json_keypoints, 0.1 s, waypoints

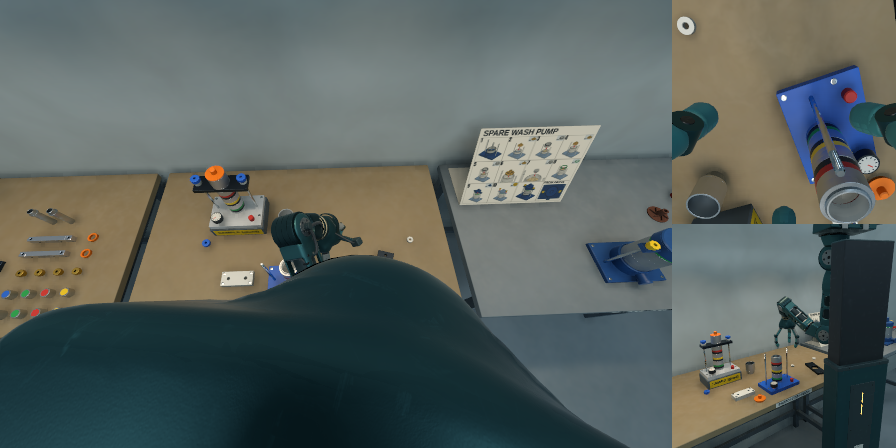R 329 128 209, 0 1 -100, -86 50 1, 97, tips 0 -57 152, 49 28 152, -49 28 152. Base. Camera 90 18 892, 43 13 -89, 29 -96 0
{"arm": {"points": [329.3, 127.6, 328.8, 379.5, 98.9, 208.4, 278.3, 158.1, 209.2], "thumb": [0.0, -57.0, 152.3], "index": [49.2, 28.4, 152.5], "middle": [-49.3, 28.5, 152.2]}, "base": [0.0, 0.0, 0.000]}

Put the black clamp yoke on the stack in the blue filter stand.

{"arm": {"points": [341.5, 78.1, 299.7, 383.9, 37.2, 179.8, 298.7, 118.3, 179.7], "thumb": [0.0, -57.3, 152.3], "index": [49.5, 28.5, 152.5], "middle": [-49.9, 28.2, 152.2]}, "base": [-0.6, 0.0, 0.000]}
